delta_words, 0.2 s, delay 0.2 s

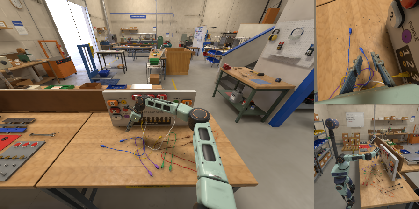R -222 604 571, -48 88 -3, -5 0 100, 34. Base. Head 0 34. Camera 728, 0 56 83, 100 0 0

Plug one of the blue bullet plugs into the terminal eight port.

R left 32 down 56 near 19 ccw 18 tipright 1
